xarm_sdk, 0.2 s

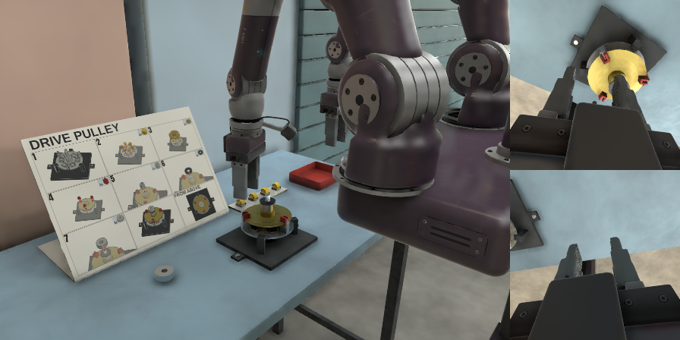R 374 -203 1037, 0 0 -100, 1 -100 0, 40. L 400 102 990, 0 1 -100, 34 -94 -1, 50. Base. Camera -162 676 1344, 64 -68 -36, -73 -68 0
right.set_servo_cartesian([373.9, -202.9, 1037.3, 179.7, -0.2, 0.4])
right.set_gripper_position(362)
left.set_servo_cartesian([399.8, 102.1, 990.2, -179.4, -0.3, 20.0])
left.set_gripper_position(454)
base.move(0.0, 0.0, 0.0)

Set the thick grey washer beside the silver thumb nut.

right.set_servo_cartesian([374.0, -203.1, 1037.3, 179.8, -0.2, 0.4])
left.set_servo_cartesian([390.4, 61.7, 998.5, -179.8, 0.6, 5.0])
